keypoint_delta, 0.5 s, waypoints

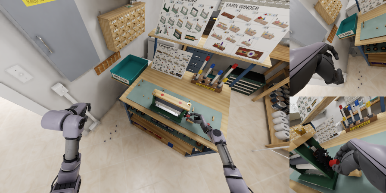R 374 756 324, -79 40 46, 51 0 86, 15, tips 15 31 124, 22 61 125, 5 61 126, -11 40 60, -27 37 54. L -357 561 256, -3 100 4, 14 4 -99, 17, tips 16 -24 108, 23 -69 110, 5 -44 74, -11 -40 66, -27 -38 60. Base. Head 0 55. Camera 852, 0 82 57, 100 0 0

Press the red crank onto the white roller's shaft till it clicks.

R499500501509501513494501487t502521492i499490496m500489495r500501497l500501497 L501501500501499494500499503t500500500i500499500m500500500r500500499l500500500 B500500500
